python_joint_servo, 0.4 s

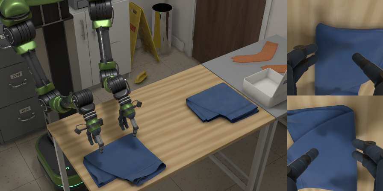R joints -11 22 106 -9 -81 -168, 642 -130 871, 14 2 -99, -99 4 -13, 59, tips 0 -39 146, 12 38 147, -12 38 147. L joints -21 24 102 -17 -82 -160, 637 47 871, 13 -2 -99, 99 6 13, 61, tips 0 40 145, 12 -38 147, -12 -38 147. Torso joints 494. Base. Camera 1819 -650 2158, -66 43 -62, 55 83 -1
right.servo_j([-0.195, 0.382, 1.856, -0.160, -1.415, -2.940])
right.gripper.move(0.059)
right.move_thumb(0.000, -0.039, 0.146)
right.move_index(0.012, 0.038, 0.147)
right.move_middle(-0.012, 0.038, 0.147)
left.servo_j([-0.365, 0.424, 1.787, -0.291, -1.423, -2.790])
left.gripper.move(0.061)
left.move_thumb(0.000, 0.040, 0.145)
left.move_index(0.012, -0.038, 0.147)
left.move_middle(-0.012, -0.038, 0.147)
torso.move(0.494)
base.move(0.000, 0.000, 0.000)

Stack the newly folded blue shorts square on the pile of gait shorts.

right.servo_j([-0.191, 0.357, 1.896, -0.162, -1.443, -2.941])
right.gripper.move(0.060)
left.servo_j([-0.378, 0.400, 1.827, -0.295, -1.455, -2.786])
left.move_thumb(0.000, 0.039, 0.145)
